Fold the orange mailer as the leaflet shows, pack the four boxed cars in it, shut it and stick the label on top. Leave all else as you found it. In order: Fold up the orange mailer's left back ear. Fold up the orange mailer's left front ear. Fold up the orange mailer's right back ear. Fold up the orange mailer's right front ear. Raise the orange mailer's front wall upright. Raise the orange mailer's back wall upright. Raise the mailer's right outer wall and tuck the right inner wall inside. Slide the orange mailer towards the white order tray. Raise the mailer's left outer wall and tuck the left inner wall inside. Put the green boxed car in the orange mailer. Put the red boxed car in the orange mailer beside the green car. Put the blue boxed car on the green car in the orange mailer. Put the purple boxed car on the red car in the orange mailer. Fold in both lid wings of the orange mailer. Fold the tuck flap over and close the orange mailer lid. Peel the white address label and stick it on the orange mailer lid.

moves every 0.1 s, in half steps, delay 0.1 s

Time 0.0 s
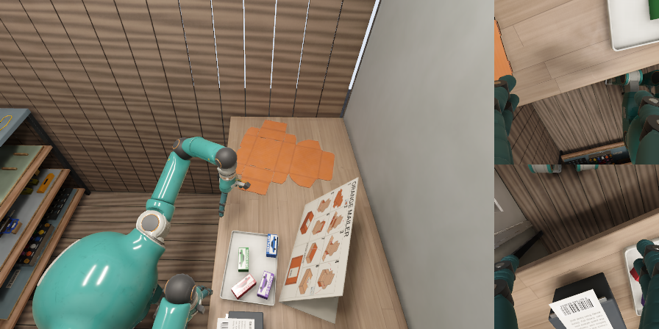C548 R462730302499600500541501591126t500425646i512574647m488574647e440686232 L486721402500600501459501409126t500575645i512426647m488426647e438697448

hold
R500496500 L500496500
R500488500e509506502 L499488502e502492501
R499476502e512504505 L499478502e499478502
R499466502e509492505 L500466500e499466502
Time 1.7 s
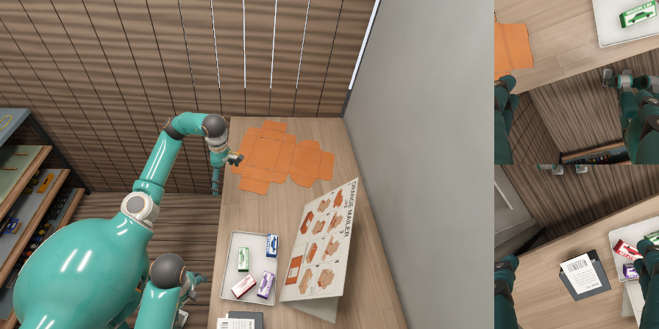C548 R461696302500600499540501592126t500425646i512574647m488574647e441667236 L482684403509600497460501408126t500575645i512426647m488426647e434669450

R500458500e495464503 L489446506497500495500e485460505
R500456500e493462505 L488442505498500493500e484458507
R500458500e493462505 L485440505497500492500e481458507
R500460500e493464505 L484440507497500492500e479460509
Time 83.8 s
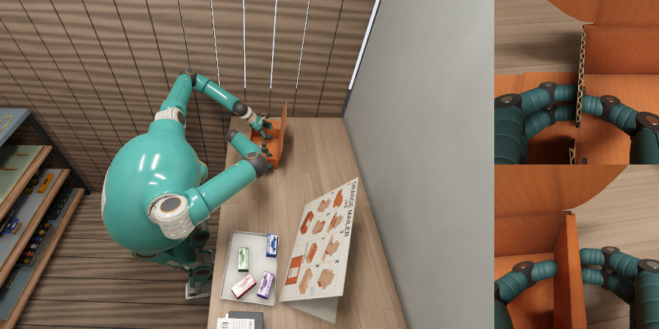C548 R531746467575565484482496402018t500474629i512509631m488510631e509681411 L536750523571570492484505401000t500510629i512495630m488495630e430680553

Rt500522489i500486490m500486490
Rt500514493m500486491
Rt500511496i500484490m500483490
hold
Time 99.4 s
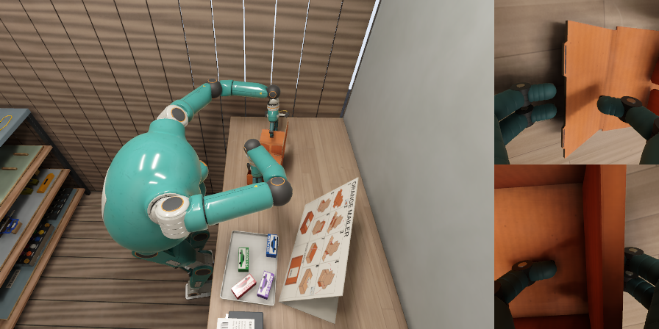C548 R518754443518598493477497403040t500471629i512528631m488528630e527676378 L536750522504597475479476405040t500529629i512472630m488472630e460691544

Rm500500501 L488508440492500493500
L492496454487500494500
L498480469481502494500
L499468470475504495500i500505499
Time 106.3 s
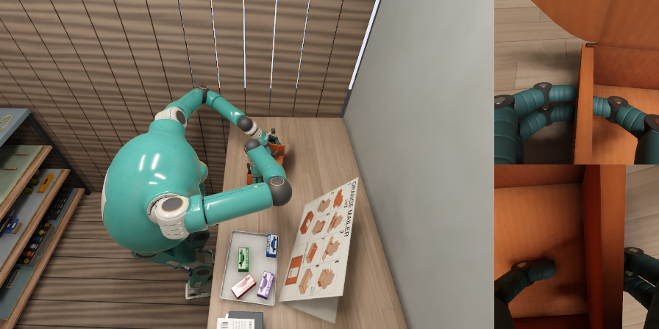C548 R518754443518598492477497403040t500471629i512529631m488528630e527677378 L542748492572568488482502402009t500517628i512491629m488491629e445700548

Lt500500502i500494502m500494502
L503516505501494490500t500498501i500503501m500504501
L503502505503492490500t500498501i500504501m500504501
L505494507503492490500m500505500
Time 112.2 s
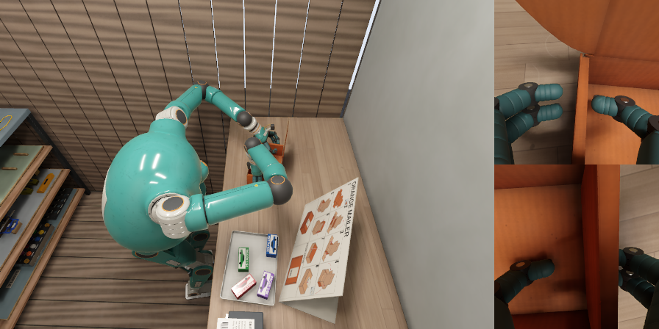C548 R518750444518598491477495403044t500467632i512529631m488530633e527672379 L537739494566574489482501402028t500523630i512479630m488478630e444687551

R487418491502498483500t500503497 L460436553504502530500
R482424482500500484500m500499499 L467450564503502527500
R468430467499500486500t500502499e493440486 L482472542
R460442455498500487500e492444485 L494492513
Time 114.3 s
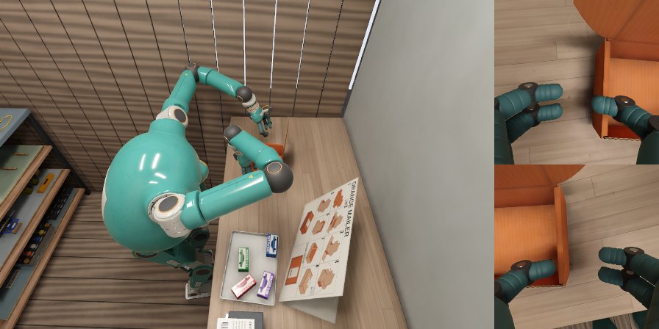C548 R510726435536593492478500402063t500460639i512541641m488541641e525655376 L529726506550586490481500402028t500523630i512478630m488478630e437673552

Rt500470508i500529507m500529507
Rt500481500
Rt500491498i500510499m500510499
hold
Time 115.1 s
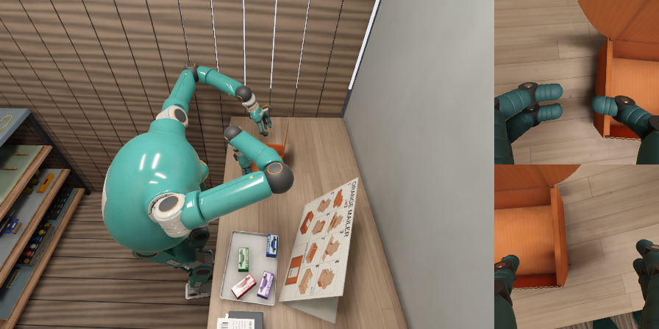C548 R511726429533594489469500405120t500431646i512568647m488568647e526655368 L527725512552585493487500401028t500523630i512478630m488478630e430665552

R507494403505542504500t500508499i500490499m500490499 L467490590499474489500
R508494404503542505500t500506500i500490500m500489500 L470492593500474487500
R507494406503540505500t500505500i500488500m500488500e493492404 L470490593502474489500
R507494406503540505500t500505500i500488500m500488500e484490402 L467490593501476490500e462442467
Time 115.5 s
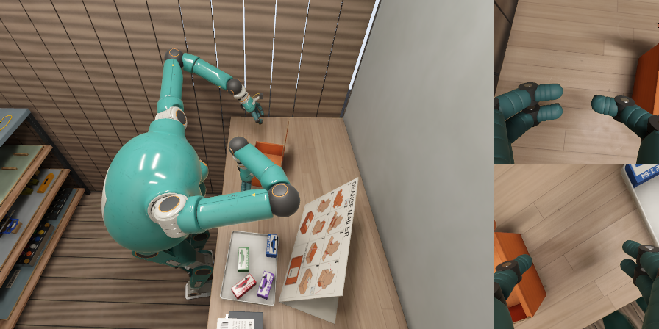C548 R512724408526595484441502420095t500442646i512555647m488554647e526654347 L520723532559581504506501400028t500523630i512478630m488478630e417646545

R507494406503542505500t500506500i500489500m500488500e478494397 L468490586501476490500
R507496406503542505500t500508500i500488500m500488500e469496395 L481494552
R507494406503542505500t500508500i500489500m500489500 L496498517500496497500
R507494406503542505500t500509500i500495500m500495500 L502500501500498500500
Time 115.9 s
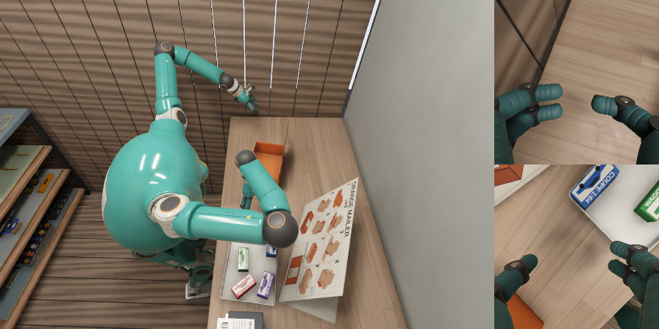C548 R513723387517597480418502442073t500450646i512541647m488540647e519653323 L514721547563577512519500402028t500523630i512478630m488478630e413640541

R508494404503540505500t500509500i500495500m500496500
R508494404503540505500t500509500
R508494412502538504500t500500499i500499500
R504496446502524501500t500507499i500492499m500493499
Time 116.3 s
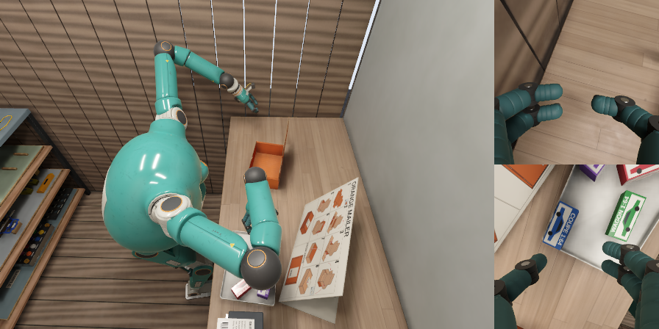C548 R514722366506598480404500471058t500460646i512535647m488535647e504654301 L514721547562577513520500402028t500523630i512478630m488478630e413640541

R502498483t500503500i500499500m500499500
R500500500t500507499i500495499m500496499
Rt500502500i500503500m500503500
hold
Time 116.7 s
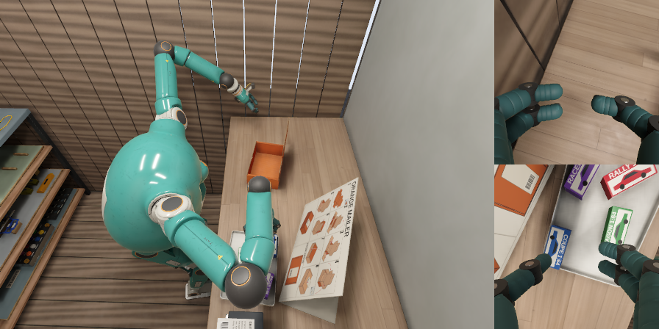C548 R514721361505598480403500477050t500465645i512531646m488532646e502654299 L515721547562577513520500402028t500523630i512478630m488478630e413640541

Rt500499501
R500498500
L500500500
hold
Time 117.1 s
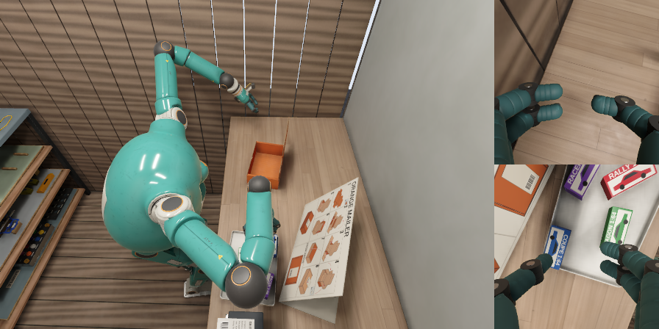C548 R514721361505598480403500477053t500464646i512534646m488534646e502654299 L515721547562577513520500402028t500523630i512478630m488478630e413640541

hold
B498502495
B493509482
R499498502 B487518466
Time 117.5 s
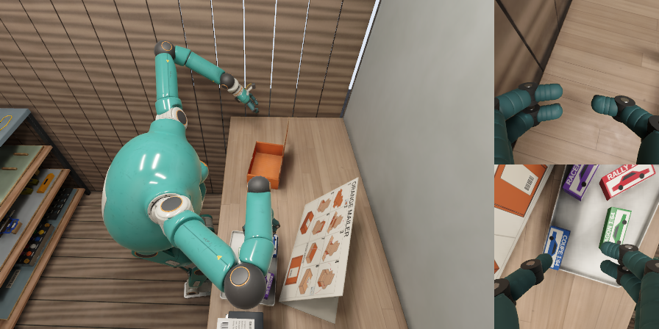C548 R512721360504598480402500479053t500464646i512534646m488534646e498654299 L517721545562577511517500402028t500523630i512478630m488478630e414640543

L495500503 B482525452
B479528444
B479527446
B482523455
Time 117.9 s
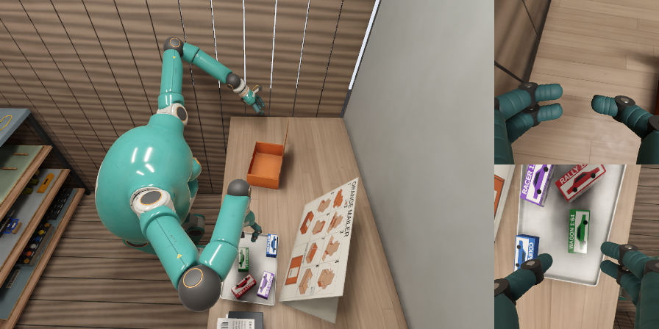C548 R492721357501598480400500495053t500464646i512534646m488535646e469654298 L525721539564577501502500400028t500523630i512478630m488478630e425640552

B489516469
R504502498 B496507486
hold
hold
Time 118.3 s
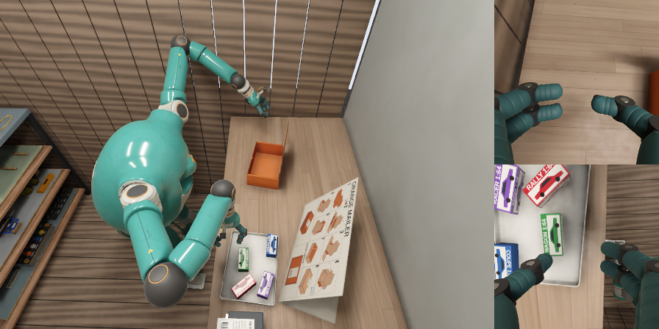C548 R485721356500598480400500501053t500464646i512534646m488535646e458654299 L529721537564577497496500400028t500523630i512478630m488478630e429640555

hold
hold
hold
hold
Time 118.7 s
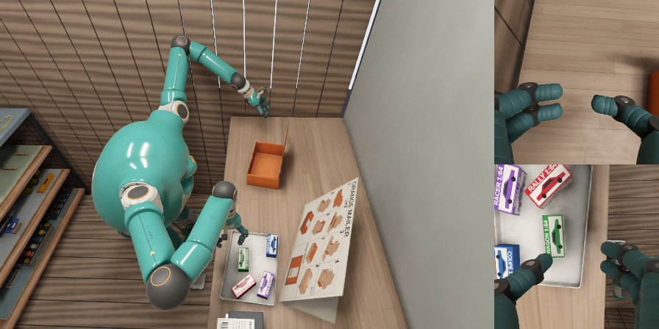C548 R486721356500598480400500501053t500464646i512534646m488535646e459654299 L529721536564577498496500400028t500523630i512478630m488478630e429640555

hold
R528514492
R556530487
R566536485
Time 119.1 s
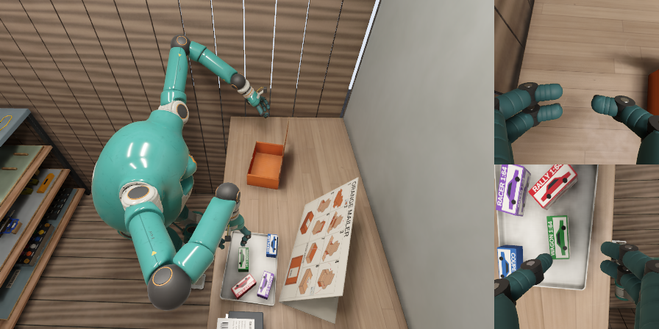C548 R491724355500598480400500501053t500464646i512534646m488535646e461656299 L529721536564577498496500400028t500523630i512478630m488478630e429640555

R563532485
R538520490498500499500
R511506496
R500500500
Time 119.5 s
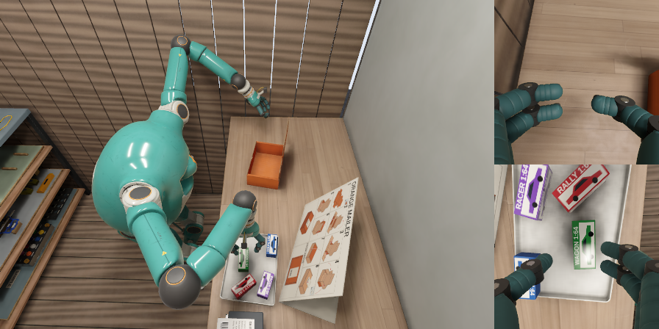C548 R500729352499598479400500501053t500464646i512534646m488535646e464659300 L529721536564577498496500400028t500523630i512478630m488478630e429640555

hold
R500506500
R491534498
R483564496500502500500
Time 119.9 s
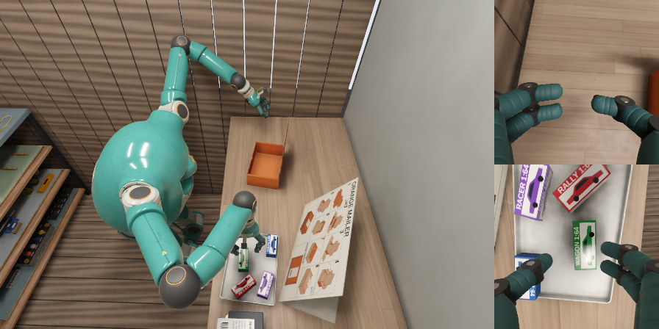C548 R499732352500598479400500501053t500464646i512534646m488535646e464660300 L529721536564577498496500400028t500523630i512478630m488478630e429640555

R485566495
R491554498e506516500
R497544500
R500536500
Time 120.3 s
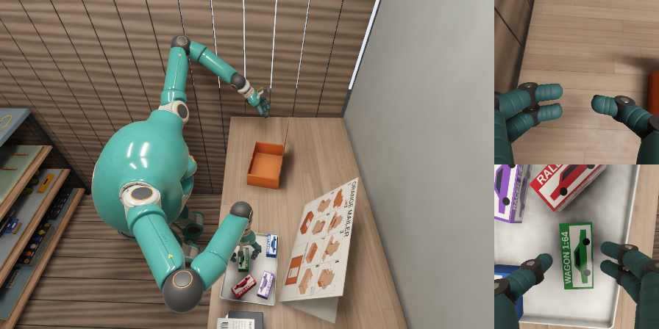C548 R497744352500598479400500502053t500464646i512534646m488535646e466664300 L529721536564577498496500400028t500523630i512478630m488478630e429640555

R500522500
R500506500
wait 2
Rt500505500i500495500m500495500
hold
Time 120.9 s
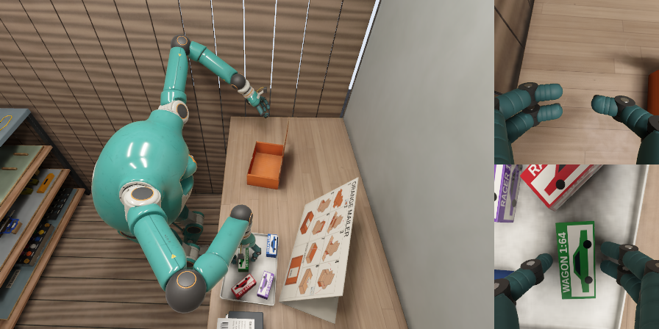C548 R497747352500598479400500502052t500465646i512534646m488534646e466666300 L529721536564577498496500400028t500523630i512478630m488478630e429640555

Rt500505500
Rt500505500i500495500m500495500
Rt500505500i500495500
Rt500505500i500495500m500496500
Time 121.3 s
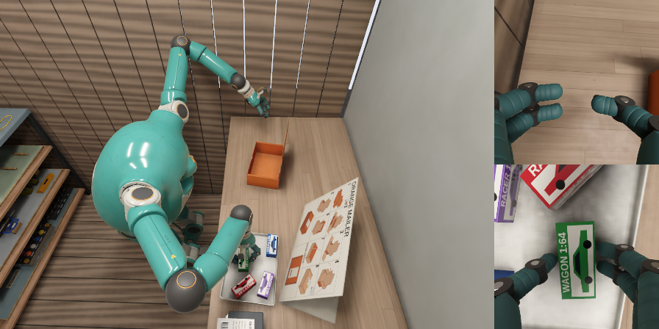C548 R497747352500598479400500502041t500471646i512528646m488529646e466666300 L529721536564577498496500400028t500523630i512478630m488478630e429640555

Rt500505500i500495500m500496500
Rt500501500i500499500m500496500
Rt500502499m500499500
Rt500505498i500497499m500498499
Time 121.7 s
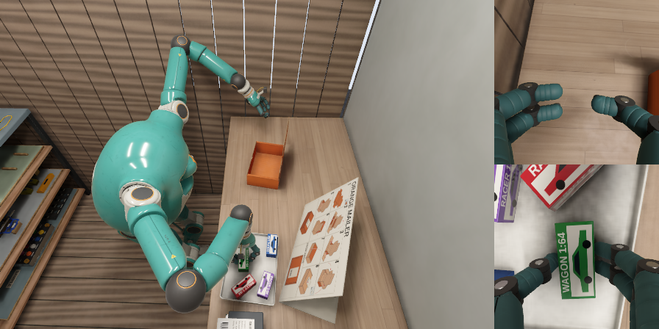C548 R497747352500598479400500502036t500473646i512526647m488526647e466666300 L529721536564577498496500400028t500523630i512478630m488478630e429640555

Rt500509498i500494499m500496499
Rt500510497i500493498m500494498
hold
Ri500492498m500493498
Rt500508498m500493499
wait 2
R500472500
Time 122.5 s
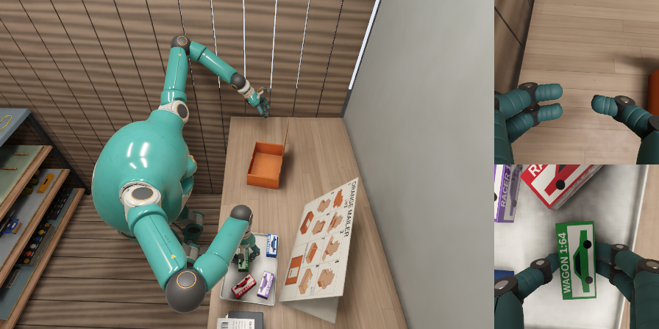C548 R497747352500598479400500502033t500475645i512525646m488526646e466666300 L529721536564577498496500400028t500523630i512478630m488478630e429640555

R500442503
R503426515501494498500
R507422535500488500500
R513440561500480500500e542474537
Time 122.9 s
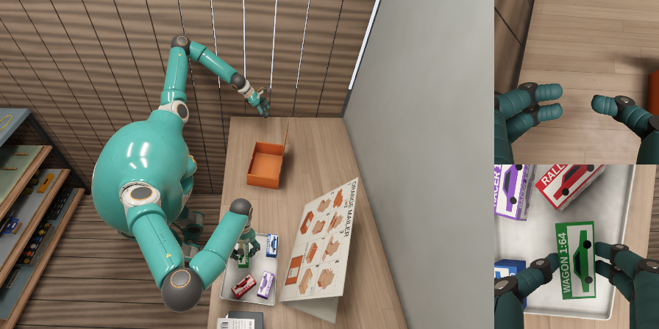C548 R497735354501598480400501498033t500475645i512525646m488526646e466660301 L529721536564577498496500400028t500523630i512478630m488478630e429640555

R519462585500474500500e564482555
R520476596499470502500e575492570
R520478596500468500500e569498573
R520480596500468500500e562496575
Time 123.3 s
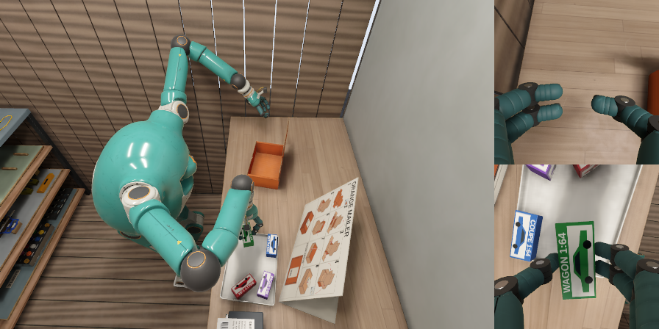C548 R502726373505598479402500478033t500475645i512525646m488526646e481658315 L529721536564577498496500400028t500523630i512478630m488478630e429640555

R520482596500470500500e557494581
R523482596500470500500e550494583
R521484595503468500500e542498581
R520488596503468500500e536496584
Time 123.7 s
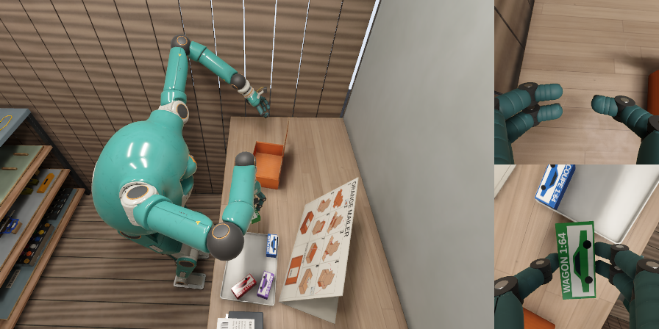C548 R507722397510598482412500453033t500475645i512525646m488526646e492657333 L529721536564577498496500400028t500523630i512478630m488478630e429640555

R520490596501470498500
R522494598500468500500
R523496599501468498500
R522502598501468498500
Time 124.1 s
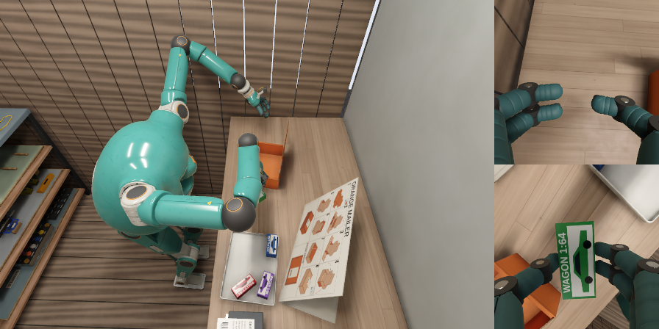C548 R512721416513598484424499435033t500475645i512525646m488526646e499657353 L529721536564577498496500400028t500523630i512478630m488478630e429640555

R520504596501468498500
R521504595501470498500
R523506596501470498500
R523508596500468500500
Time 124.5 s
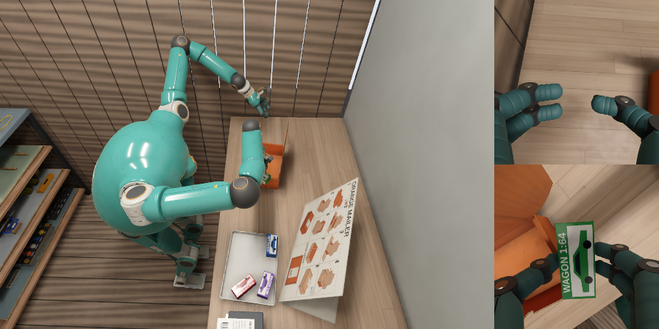C548 R517721437516598488441500419033t500475645i512525646m488526646e500660372 L529721536564577498496500400028t500523630i512478630m488478630e429640555

R521508595500468500500
R520506596501470498500
R522506598501470498500
R523508596501468498500
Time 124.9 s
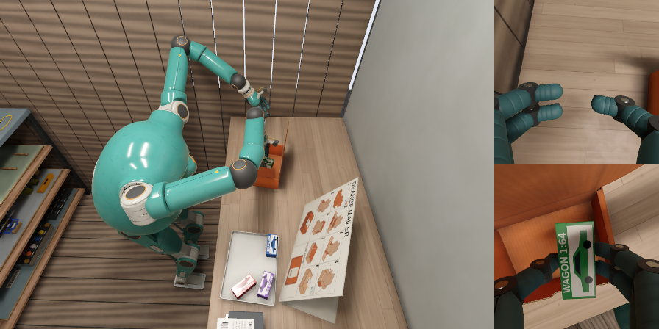C548 R522723459518598492462499407033t500475645i512525646m488525646e497663392 L529721536564577498496500400028t500523630i512478630m488478630e429640555

R521506589501470498500
R513504556501482498500
hold
hold
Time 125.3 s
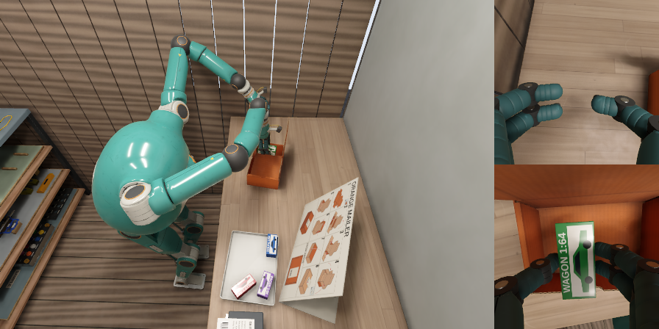C548 R525724474519598495479499402033t500475645i512525646m488525646e492665405 L529721536564577498496500400028t500523630i512478630m488478630e429640555

R503498497501500498500
R500504500
R499532502
R500560503501500498500
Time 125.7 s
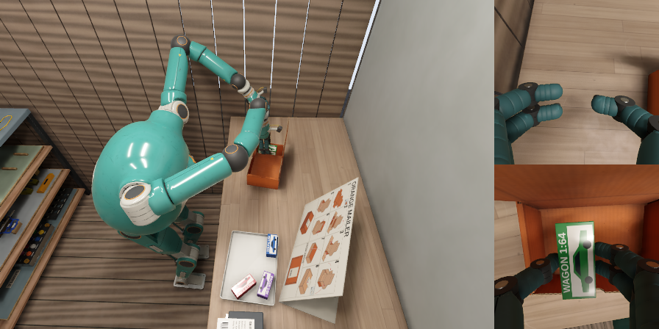C548 R525727474520598496479500402033t500475645i512525646m488525646e492667405 L529721536564577498496500400028t500523630i512478630m488478630e429640555

R500570503
R499568502
R500560500
R500552500
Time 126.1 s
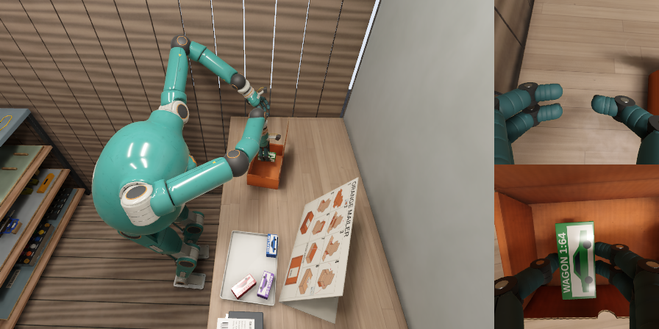C548 R525741474521598496479501402033t500475645i512525646m488525646e493675405 L529721536564577498496500400028t500523630i512478630m488478630e429640555

R500542500
R500530500
R500516500
hold
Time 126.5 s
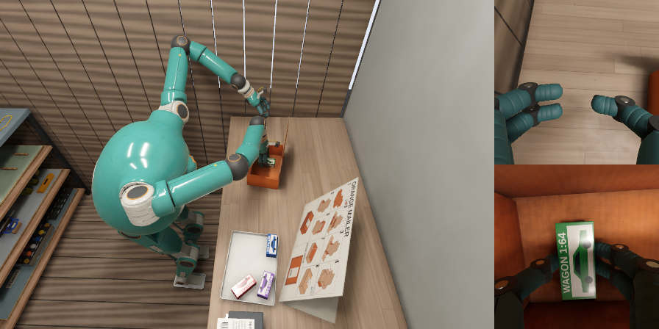C548 R525748474521598496479501402033t500475645i512525646m488525646e492678406 L529721536564577498496500400028t500523630i512478630m488478630e429640555

hold
hold
Rt500504499i500497499m500497499
Rt500499500i500499500m500499500
Rt500498500i500501500m500502500
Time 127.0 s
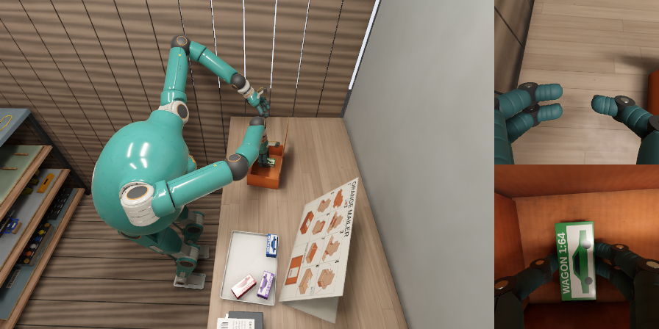C548 R525749474521598496479501402035t500473645i512525646m488526646e492679406 L529721536564577498496500400028t500523630i512478630m488478630e429640555

Rt500498500i500503500m500503500
Rt500497500i500504500m500504500
Rt500492500i500508500m500508500
Rm500509500
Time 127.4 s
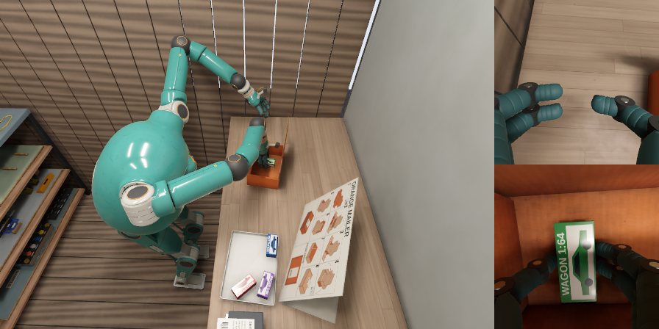C548 R525749474521598496479501402043t500470645i512530646m488530646e492679406 L529721536564577498496500400028t500523630i512478630m488478630e429640555

Rm500509500
hold
Rm500504500
hold
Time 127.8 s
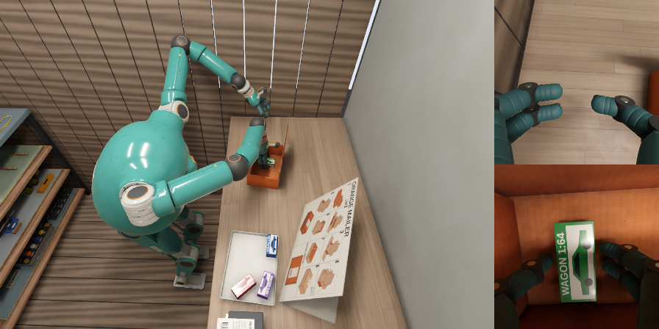C548 R525749474521598496479501402054t500465645i512534646m488538646e492679406 L529721536564577498496500400028t500523630i512478630m488478630e429640555

Rm500499500
R500490500m500497500
R500470500
R500450500m500497500
R500434500
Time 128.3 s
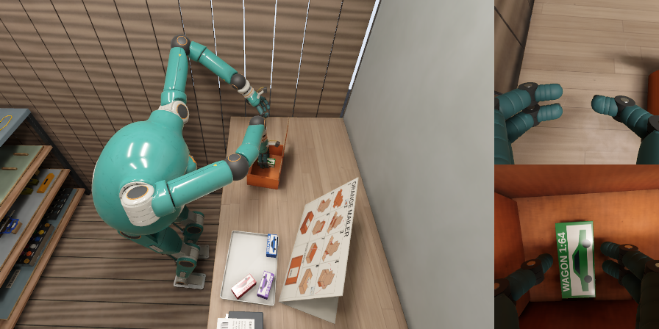C548 R525744474521598496479501402053t500465645i512534646m488536646e493675405 L529721536564577498496500400028t500523630i512478630m488478630e429640555

R500424500
R500422500
R497438476500496500500
R489464436500488500500
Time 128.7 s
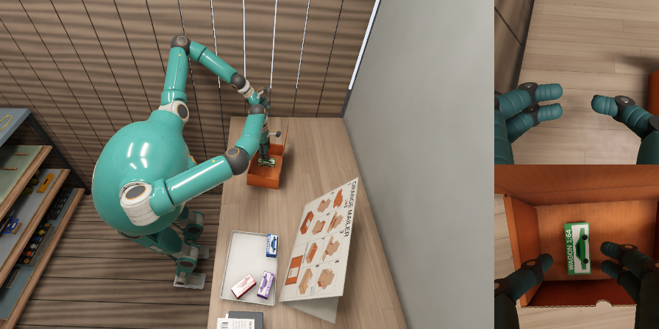C548 R525728474521598497479501402052t500465645i512534646m488535646e493666402 L529721536564577498496500400028t500523630i512478630m488478630e429640555

R484482405500484500500
R484490396500484500500
R484492396499482502500
R482492398499482502500
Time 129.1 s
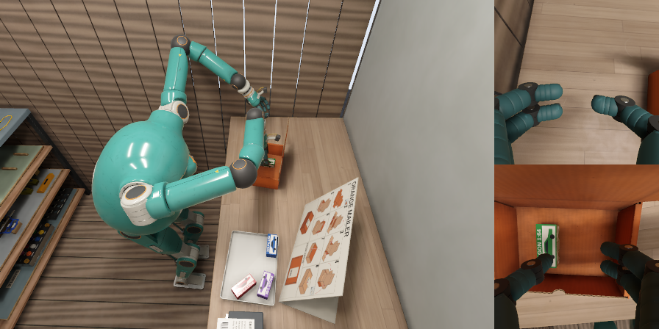C548 R522724454522598499491501400052t500465645i512534646m488535646e500662377 L529721536564577498496500400028t500523630i512478630m488478630e429640555

R484490396499482502500
R484490396499484502500
R484492399499484502500
R484492399498482499500e477486395
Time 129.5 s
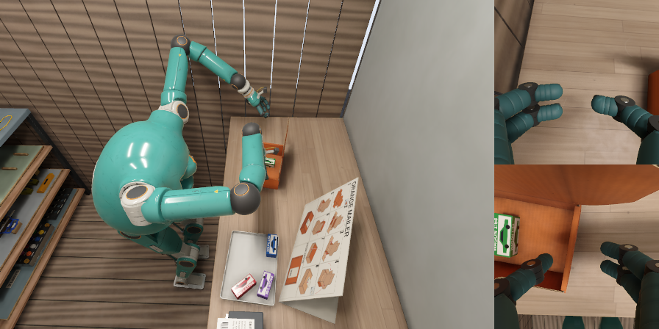C548 R518722428521598502506501400052t500465645i512534646m488535646e499661352 L529721536564577498496500400028t500523630i512478630m488478630e429640555

R484494396498482499500
R482496398499484502500
R485500398499484502500
R485502398498482499500
